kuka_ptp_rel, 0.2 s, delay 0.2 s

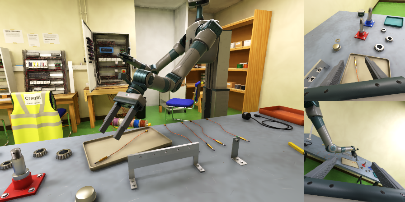R joints 44 25 -21 85 -64 82 -79, 636 -72 392, -12 99 -10, 94 15 32, 128. L joints 39 9 55 75 164 59 -15, 677 734 96, 52 50 -69, 69 -72 0, 77. Torso joints 827. Camera 582 1255 327, -11 -97 -23, -99 11 -2

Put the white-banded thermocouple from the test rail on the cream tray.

L: PTP_REL {A1 0.00, A2 -0.17, A3 -0.03, A4 0.69, A5 -0.04, A6 0.53, A7 -0.13}
L: GRIP(76.4)
